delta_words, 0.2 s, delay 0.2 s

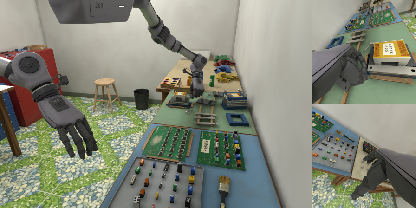R -224 316 472, 0 100 0, 86 0 -51, 96, tips 15 -12 123, 26 105 124, 5 106 125, -16 106 122, -40 102 103. L 222 503 1239, -27 96 -2, -24 -5 97, 0, tips 15 -40 108, 21 -50 110, 5 -43 69, -12 -41 61, -27 -39 56. Base. Camera 1316, -1 40 92, 100 2 0

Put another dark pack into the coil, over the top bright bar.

R right 0t500500500 L right 8 up 18 near 2 tipaway 0t500498500i500502498m500500500r500500499l500500500
